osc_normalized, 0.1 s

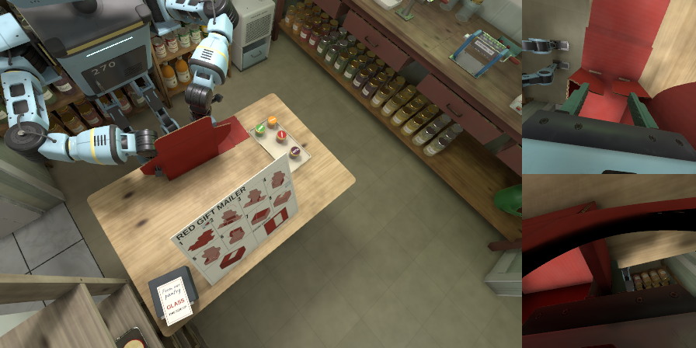R 504 -97 26, -23 3 -97, -10 -100 -1, 9. L 546 110 87, 1 0 -100, 100 -8 1, 70. Base. Camera 1050 -152 950, -24 33 -91, 65 75 10

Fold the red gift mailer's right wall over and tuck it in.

[0.000, -0.002, 0.001, -0.006, -0.010, -0.004, 0.92, 0.000, 0.000, 0.000, 0.000, 0.000, 0.000, -0.27, 0.000, 0.000, 0.000]
